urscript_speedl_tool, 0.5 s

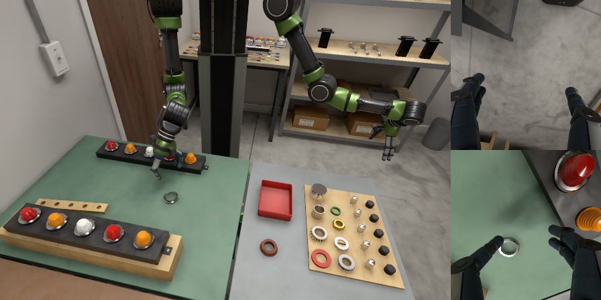R -200 684 682, 0 100 1, 63 -1 78, 73, tips 0 -46 145, 12 44 147, -12 45 147. L 726 703 876, 0 100 0, -1 0 100, 126, tips 0 75 145, 12 -74 147, -12 -74 147. Camera 761, 2 65 76, 100 -3 0

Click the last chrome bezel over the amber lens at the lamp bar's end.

speedl(in_tool([-0.084, -0.078, 0.063, 0.01, -0.01, -0.09]), a=5) # right
rq_move(107) # right
set_thumb([0.000, 0.000, 0.000]) # right
set_index([0.000, 0.000, 0.000]) # right
set_middle([0.000, 0.000, 0.000]) # right
speedl(in_tool([0.000, 0.000, 0.000, 0.00, 0.00, 0.00]), a=5) # left
rq_move(0) # left
set_thumb([0.000, 0.000, 0.000]) # left
set_index([0.000, 0.000, 0.000]) # left
set_middle([0.000, 0.000, 0.000]) # left
